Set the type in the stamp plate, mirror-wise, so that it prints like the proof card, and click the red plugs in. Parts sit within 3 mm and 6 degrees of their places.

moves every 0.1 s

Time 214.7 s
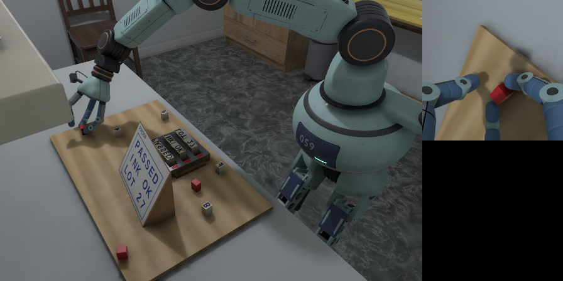C539 R407644450458577452568562539033t500475646i521512648m479512647e503549462

Ri495498499m503498500
Ri495497499m504498500
Rm504498500
Ri497498499m504498499
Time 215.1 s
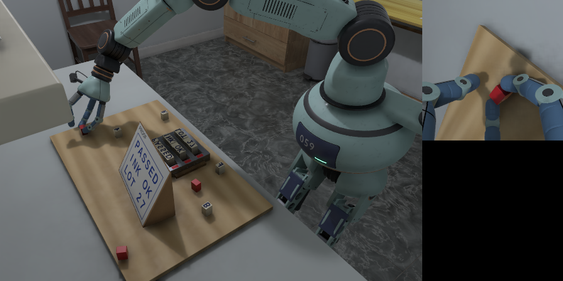C539 R407644450458577452568562539027t500475646i517509647m482510647e503549462

Ri497498499m505497499
Ri495498498m505497498
Ri493498498m505498498
Ri493500498m506499498
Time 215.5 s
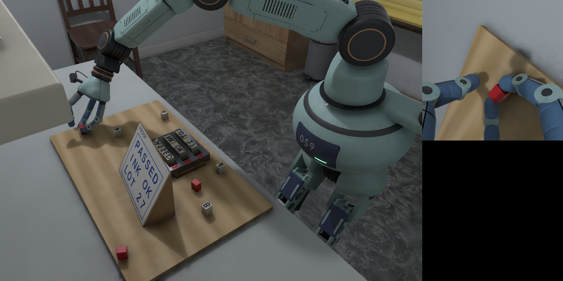C539 R407644450458577452568562539025t500475646i516508647m484508647e503549462

Ri492500497m507500498
R500499500i491501497m508501498
R500497500
R501495500501500500500
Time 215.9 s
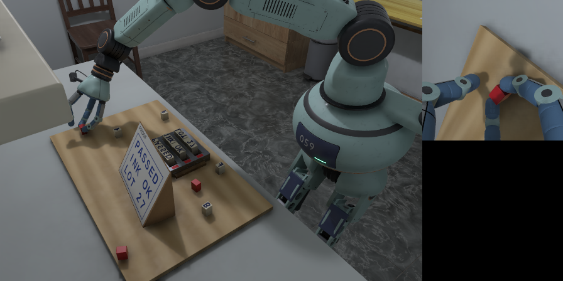C539 R407644450458577452568562539026t500475646i516509647m483509647e503549462

R504490498505496503500
R508485495509489506500
R513484492515482510500
R516485491520477513500
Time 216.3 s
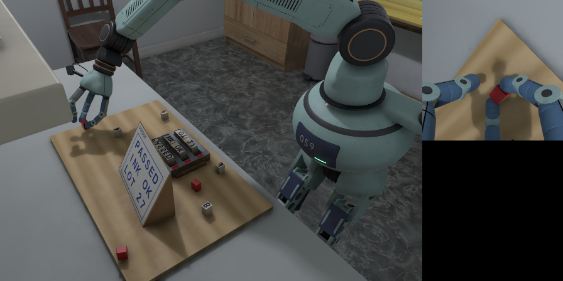C539 R411638448457580457550560562026t500475646i516510647m483510647e506540459

R520484490524471515500
R524483490527467516500
R526483490528465515500
R526483490529464514500
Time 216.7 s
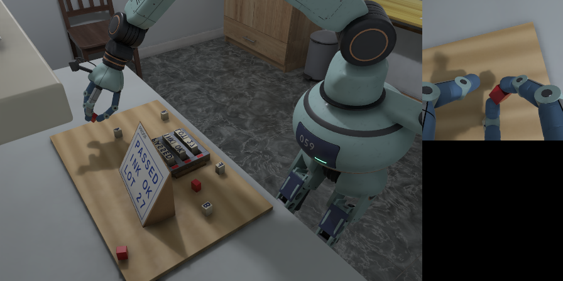C539 R421630444456584469497534594026t500475646i515510647m483510647e513524452

R526485490529463512500
R526485491529463511500
R526485491529462510500
R526486491530462508500
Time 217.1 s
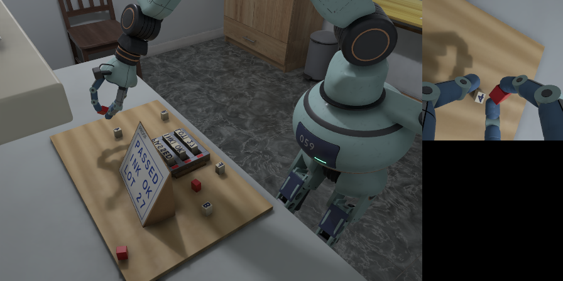C539 R433624440455587481443488581026t500475646i515510647m483510647e523511445

R526487490530462507500
R526487491529462505500
R526487491529463503500
R525487490529463502500
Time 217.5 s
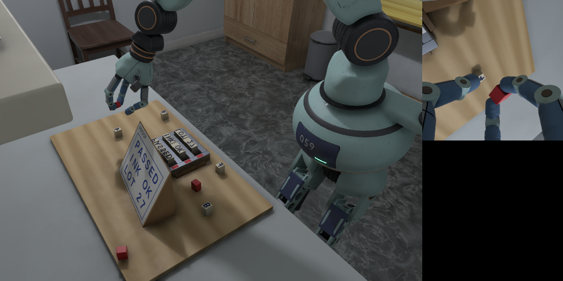C539 R445618437454589495413457524026t500475646i515510647m483510647e533502439

R524488490528463501500
R523490490527465500500
R523490489527465499500
R523489488528464497500
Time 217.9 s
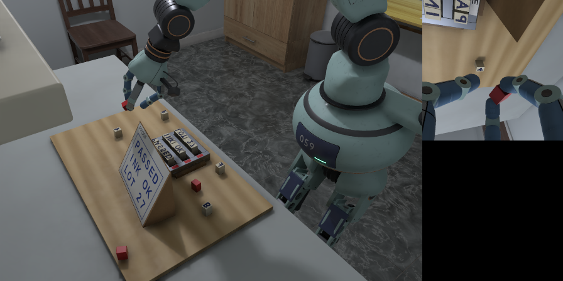C539 R455613432453588506418460459026t500475646i515510647m483510647e542495434

R522490488529464496500
R522491486530463495500
R522492484530462493500
R521494483530463491500
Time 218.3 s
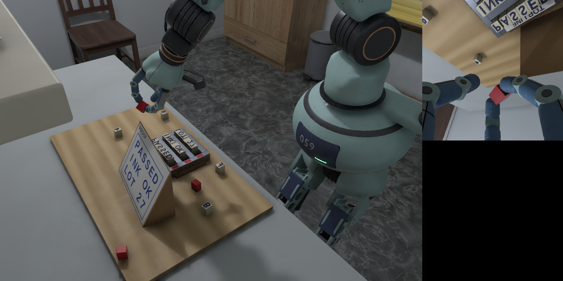C539 R465609427453586519455496411026t500475646i515510647m483510647e550491430

R520496481530463490500
R520498479530464489500
R518502478529465488500
R517508476530464486500
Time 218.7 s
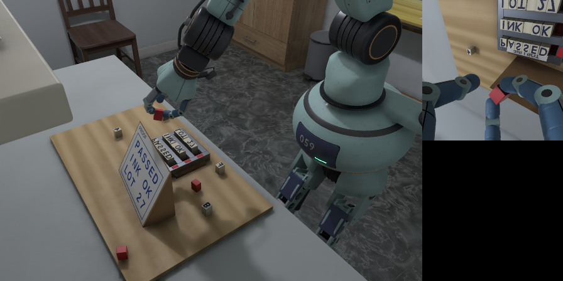C539 R472608419453583531504537407026t500475646i515510647m483510647e553491424

R515522477527468486500
R513537478524473487500
R508544484516482491500
R504544492508491495500
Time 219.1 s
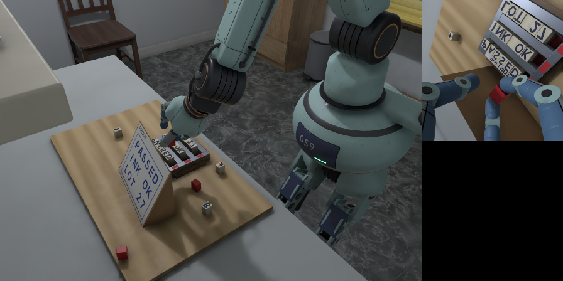C539 R478624410453578541547561436026t500475646i515510647m483510647e545500412

R502538498
R501530500500499499500
R500521500
R500513500
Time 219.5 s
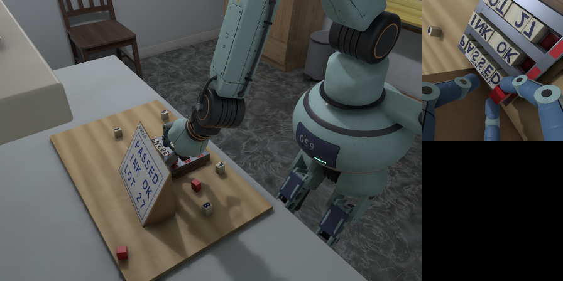C539 R478636410454578541549561438026t500475646i515510647m483510647e538508406

R500506500
hold
hold
hold
R500501500500501501500
